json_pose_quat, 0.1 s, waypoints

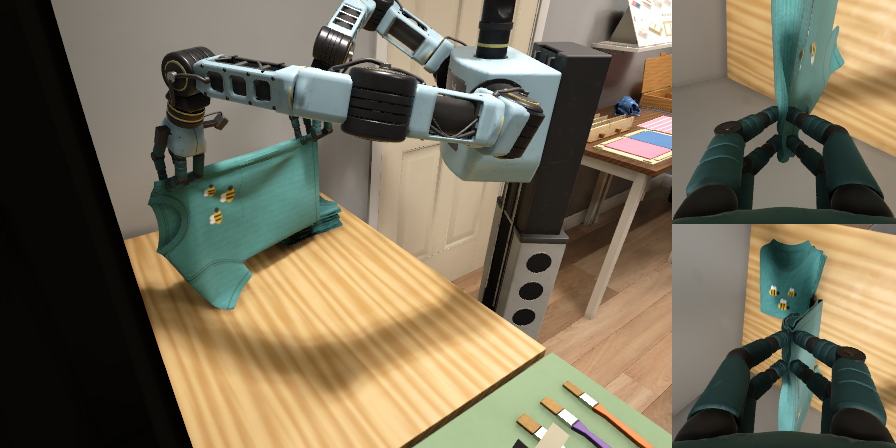R 451 -33 315, 31 -23 -92, -73 56 -39, 1, tips 19 0 130, 19 17 130, -19 14 130, -19 -2 130. L 664 243 315, 35 -18 -92, -73 56 -39, 0, tips 18 7 131, 19 -10 131, -19 -7 132, -19 9 132. Base. Camera 323 979 651, 5 -87 -50, -100 -5 0
{"right": {"position": [0.451, -0.033, 0.315], "rotation": [0.089, -0.435, 0.878, -0.178], "gripper": 0.001, "thumb": [0.019, 0.000, 0.130], "index": [0.019, 0.017, 0.130], "middle": [-0.019, 0.014, 0.130], "ring": [-0.019, -0.002, 0.130]}, "left": {"position": [0.664, 0.243, 0.315], "rotation": [0.120, -0.440, 0.875, -0.164], "gripper": 0.000, "thumb": [0.018, 0.007, 0.131], "index": [0.019, -0.010, 0.131], "middle": [-0.019, -0.007, 0.132], "ring": [-0.019, 0.009, 0.132]}, "base": [0.000, 0.000, 0.000]}

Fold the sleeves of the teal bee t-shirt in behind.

{"right": {"position": [0.484, -0.054, 0.349], "rotation": [0.113, -0.453, 0.859, -0.212], "gripper": 0.000, "thumb": [0.018, 0.021, 0.115], "index": [0.019, -0.017, 0.110], "middle": [-0.019, -0.018, 0.110], "ring": [-0.019, 0.028, 0.106]}, "left": {"position": [0.682, 0.232, 0.349], "rotation": [0.137, -0.453, 0.862, -0.183], "thumb": [0.019, -0.017, 0.116], "index": [0.019, 0.026, 0.106], "middle": [-0.019, 0.029, 0.105], "ring": [-0.019, -0.027, 0.106]}}
